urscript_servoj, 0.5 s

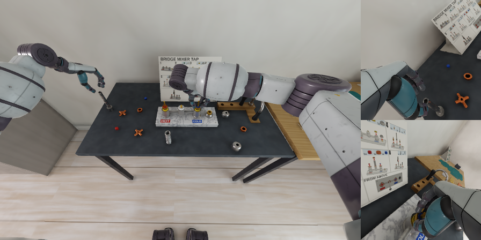R joints 103 27 -91 99 55 -115 140, 723 -94 897, 1 -1 -100, 31 -95 1, 19, tips 24 38 153, 34 75 154, 10 79 154. L joints 65 59 -24 88 71 -71 -10, 785 502 975, 0 0 -100, -93 36 0, 34, tips 21 -31 153, 34 -85 155, 9 -85 154. Torso joints 457. Base. Head 1 52. Camera 204 1 1408, 62 1 -78, 2 -100 0
servoj([1.7947, 0.4725, -1.5871, 1.7270, 0.9521, -2.0098, 2.4494]) # right
rq_move(215) # right
set_thumb([0.024, 0.038, 0.153]) # right
set_index([0.034, 0.075, 0.154]) # right
set_middle([0.010, 0.079, 0.154]) # right
servoj([1.1385, 1.0210, -0.4195, 1.5322, 1.2340, -1.2425, -0.1825]) # left
rq_move(182) # left
set_thumb([0.021, -0.031, 0.153]) # left
set_index([0.034, -0.085, 0.155]) # left
set_middle([0.009, -0.085, 0.154]) # left
set_torso([0.457])
set_base([0.000, 0.000, 0.0000])
set_head([0.0168, 0.9006])

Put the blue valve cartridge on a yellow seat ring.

servoj([1.8390, 0.4480, -1.6356, 1.6830, 1.0665, -2.0188, 2.5824]) # right
rq_move(209) # right
set_thumb([0.023, 0.037, 0.153]) # right
set_index([0.034, 0.076, 0.154]) # right
set_middle([0.009, 0.081, 0.154]) # right
servoj([1.1390, 1.0217, -0.4182, 1.5320, 1.2359, -1.2427, -0.1833]) # left
set_thumb([0.022, -0.031, 0.153]) # left
set_index([0.033, -0.085, 0.155]) # left
